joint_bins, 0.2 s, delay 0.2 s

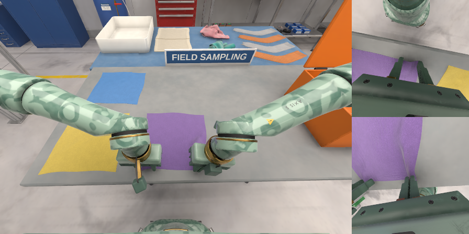R joints 108 31 -122 137 -129 61 96, 310 -70 17, 1 26 -97, -2 -97 -26, 2. L joints 99 29 -112 133 -132 89 80, 314 95 13, 0 0 -100, 1 100 0, 37. Torso joints 289. Base. Head 0 52. Camera 161 0 468, 62 0 -78, 0 -100 0

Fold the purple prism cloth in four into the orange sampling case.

128 128 128 128 128 128 128 0 128 127 128 127 128 128 128 60 128 128 128 128 128 128
